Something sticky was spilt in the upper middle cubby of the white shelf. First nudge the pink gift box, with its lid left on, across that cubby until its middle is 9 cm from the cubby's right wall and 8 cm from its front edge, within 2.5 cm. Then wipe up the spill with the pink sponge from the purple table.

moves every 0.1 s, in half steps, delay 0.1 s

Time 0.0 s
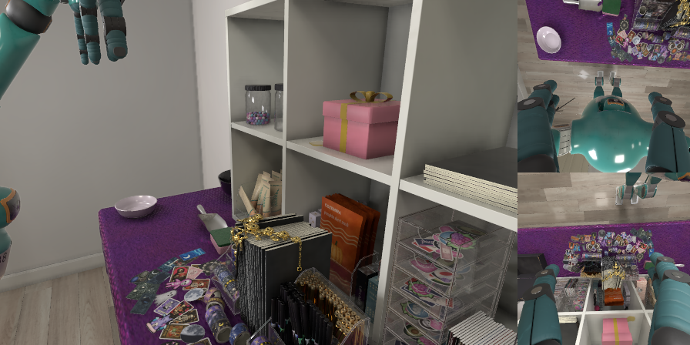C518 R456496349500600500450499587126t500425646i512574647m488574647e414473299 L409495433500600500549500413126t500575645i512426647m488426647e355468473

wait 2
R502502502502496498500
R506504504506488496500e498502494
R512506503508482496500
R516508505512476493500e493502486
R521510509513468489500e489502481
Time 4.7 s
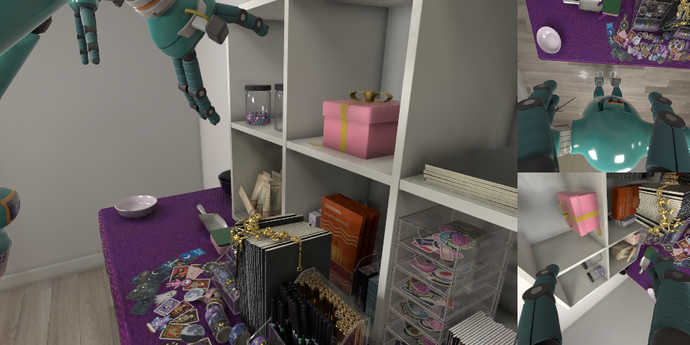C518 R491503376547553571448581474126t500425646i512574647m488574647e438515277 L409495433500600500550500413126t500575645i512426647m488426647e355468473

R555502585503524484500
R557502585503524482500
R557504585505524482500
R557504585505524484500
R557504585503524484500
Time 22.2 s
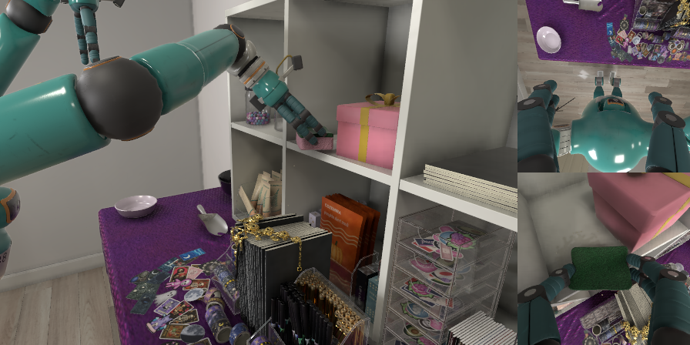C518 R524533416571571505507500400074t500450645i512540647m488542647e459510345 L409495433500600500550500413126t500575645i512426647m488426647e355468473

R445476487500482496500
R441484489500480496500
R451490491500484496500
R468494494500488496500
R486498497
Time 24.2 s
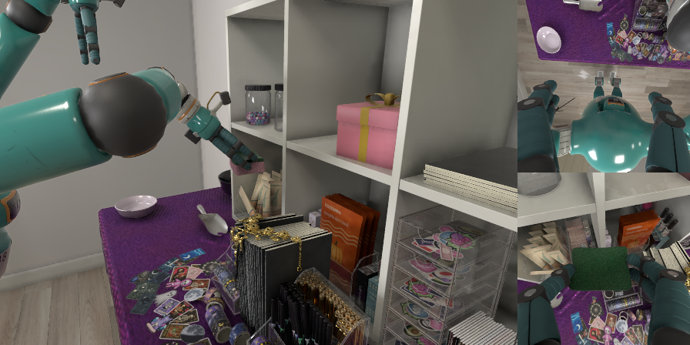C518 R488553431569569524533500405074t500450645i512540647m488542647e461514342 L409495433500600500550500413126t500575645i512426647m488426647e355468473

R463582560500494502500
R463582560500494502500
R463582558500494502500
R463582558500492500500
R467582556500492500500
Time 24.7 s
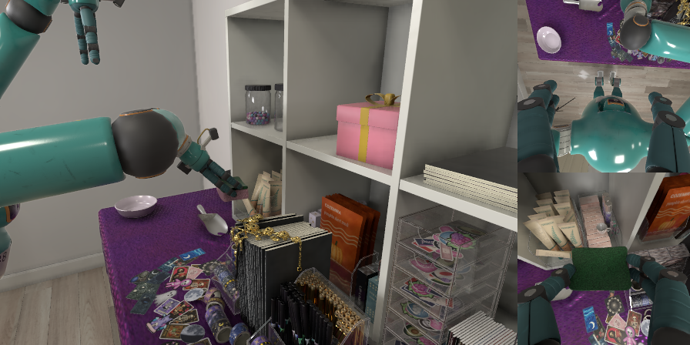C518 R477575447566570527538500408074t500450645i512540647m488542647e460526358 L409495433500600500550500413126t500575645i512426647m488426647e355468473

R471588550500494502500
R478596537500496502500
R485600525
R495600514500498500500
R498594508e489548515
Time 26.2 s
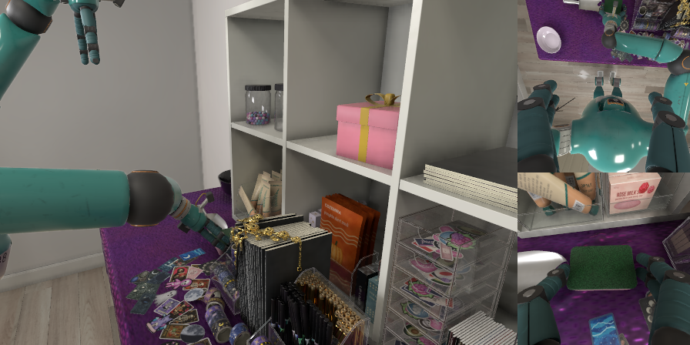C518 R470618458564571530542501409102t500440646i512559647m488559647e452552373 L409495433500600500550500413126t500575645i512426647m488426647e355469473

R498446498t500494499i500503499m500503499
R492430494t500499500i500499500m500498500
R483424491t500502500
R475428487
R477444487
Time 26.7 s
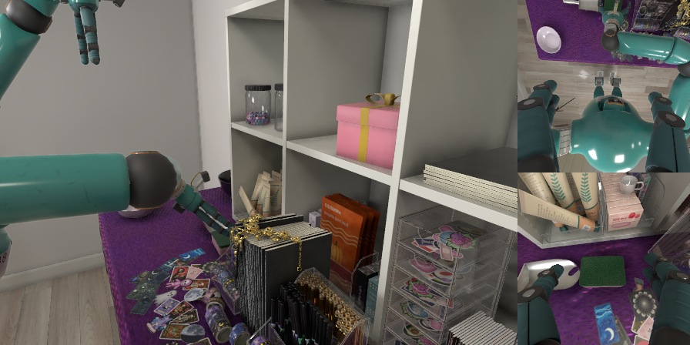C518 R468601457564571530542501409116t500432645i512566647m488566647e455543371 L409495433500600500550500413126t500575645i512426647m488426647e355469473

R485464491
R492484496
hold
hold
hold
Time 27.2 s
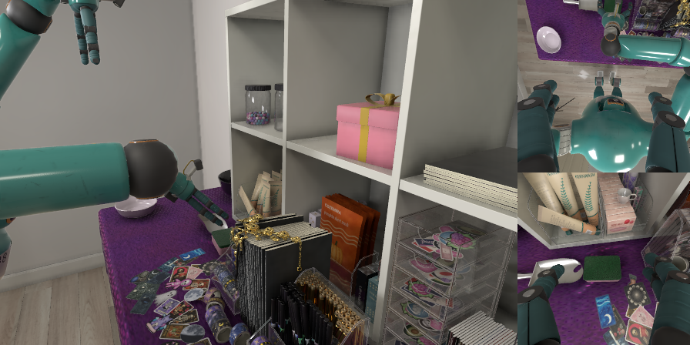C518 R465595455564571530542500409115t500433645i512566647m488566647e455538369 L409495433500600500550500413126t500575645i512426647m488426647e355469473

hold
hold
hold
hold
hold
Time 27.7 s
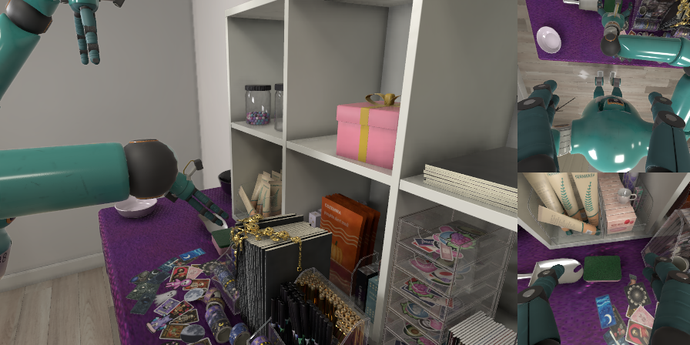C518 R465595455564571530542500409115t500433645i512566647m488566647e455538370 L409495433500600500550500413126t500575645i512426647m488426647e355469473

hold
hold
hold
hold
hold
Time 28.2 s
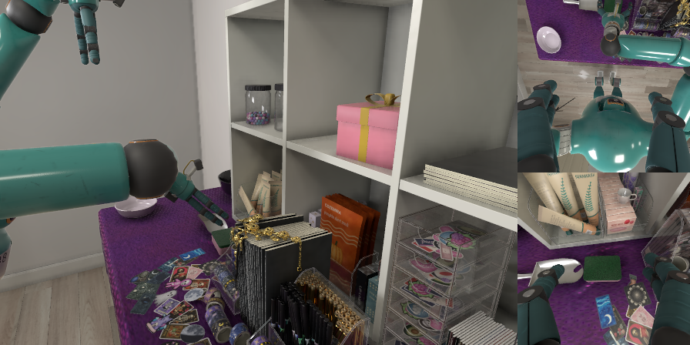C518 R465595455564571530542500409115t500433645i512566647m488566647e455538370 L409495433500600500550500413126t500575645i512426647m488426647e355469473

hold
hold
hold
hold
hold
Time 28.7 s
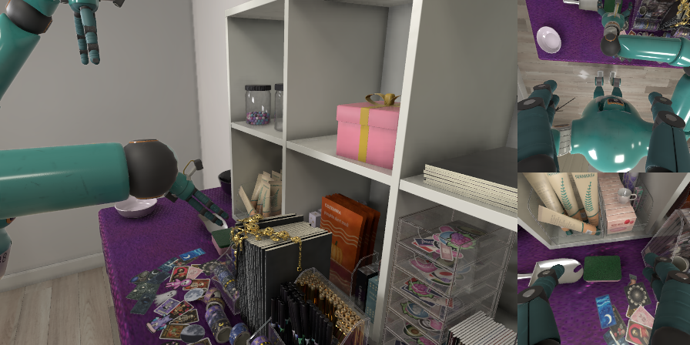C518 R465595455564571530542500409115t500433645i512566647m488566647e455538370 L409495433500600500550500413126t500575645i512426647m488426647e355469473

done
